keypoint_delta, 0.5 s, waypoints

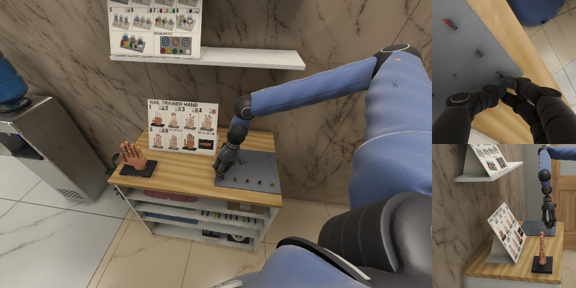R 31 677 513, -22 98 -3, -77 -19 -61, 0, tips 0 -7 176, 15 7 178, -15 5 177. Head -26 43. Camera 745, 0 69 72, 100 0 0

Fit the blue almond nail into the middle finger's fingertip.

R324419528504502501498500495t500506498i500494498m500496499 E501500
